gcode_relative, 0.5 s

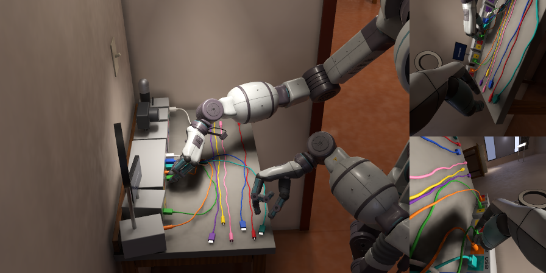R 733 61 48, 63 29 -72, -24 96 17, 0, tips 18 45 152, 25 75 155, 9 56 78. L 405 213 77, 16 62 -77, -99 8 -14, 9, tips 21 -37 153, 23 -79 155, 9 -55 93. Base. Camera 327 1274 1084, 19 -80 -57, -98 -21 -4

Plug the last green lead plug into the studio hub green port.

T1 G91 G1 X6.5 Y1.3 Z-1.8 A1.0 B0.5 C0.0 S0.0
T2 G91 G1 X0.0 Y0.0 Z0.0 A0.0 B0.0 C0.0 S9.2
M100 (base) -0.3 -0.1 0.0
